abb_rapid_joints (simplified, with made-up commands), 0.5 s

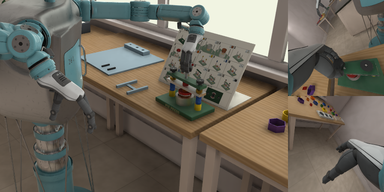R joints 72 136 -61 139 -89 51 -148, 272 -479 258, 0 0 -100, 96 -29 0, 96, tips 15 -12 123, 21 106 124, 4 106 125. L joints 93 22 -80 50 118 -85 -77, 572 125 183, 0 -1 -100, 25 97 -1, 39, tips 14 -18 124, 24 -72 125, 6 -72 125. Torso joints 320. Base. Camera 528 -1223 710, -9 89 -44, 99 10 1
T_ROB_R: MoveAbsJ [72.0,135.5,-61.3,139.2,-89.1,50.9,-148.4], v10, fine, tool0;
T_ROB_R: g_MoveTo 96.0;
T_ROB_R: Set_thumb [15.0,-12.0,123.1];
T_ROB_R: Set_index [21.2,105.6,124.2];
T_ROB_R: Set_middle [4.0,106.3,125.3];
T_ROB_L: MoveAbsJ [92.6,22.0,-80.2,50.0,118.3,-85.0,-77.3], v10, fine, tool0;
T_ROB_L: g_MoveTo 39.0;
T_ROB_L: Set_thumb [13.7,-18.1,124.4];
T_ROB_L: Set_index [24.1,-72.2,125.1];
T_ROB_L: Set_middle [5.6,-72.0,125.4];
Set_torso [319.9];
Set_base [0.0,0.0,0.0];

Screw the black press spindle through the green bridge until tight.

T_ROB_R: MoveAbsJ [72.0,135.6,-61.3,139.3,-89.0,50.9,-148.4], v10, fine, tool0;
T_ROB_L: MoveAbsJ [97.5,39.6,-91.4,88.8,93.2,-51.4,-4.2], v400, fine, tool0;
T_ROB_L: g_MoveTo 50.5;
T_ROB_L: Set_thumb [15.4,-12.5,124.5];
T_ROB_L: Set_index [24.1,-80.0,125.4];
T_ROB_L: Set_middle [5.6,-80.4,125.3];
Set_base [-0.1,0.0,0.0];
